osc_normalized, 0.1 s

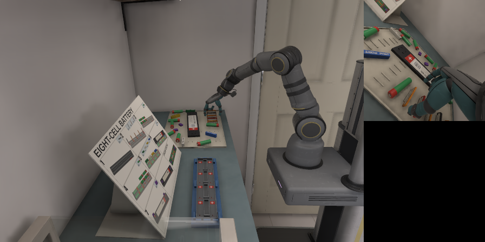R 416 -279 920, 0 0 -100, 100 1 0, 42, tips 13 2 104, 13 77 105, 5 36 63. Base. Camera 461 853 1389, 9 -91 -41, -100 -8 -6

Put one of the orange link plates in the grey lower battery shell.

[0.001, 0.001, -0.011, 0.000, 0.000, 0.000, -0.06, 0.000, 0.000, 0.000, 0.000, 0.000, 0.000, 0.000, 0.000, 0.000, 0.000, 0.000, 0.000]
